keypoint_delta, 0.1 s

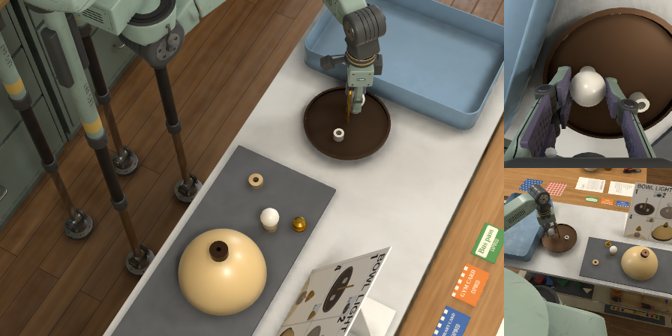R 181 1560 1122, 0 100 -1, -2 -1 -100, 37. Camera 2452, -3 86 52, 100 4 0

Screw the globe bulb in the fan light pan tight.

R500500500500500515499500485
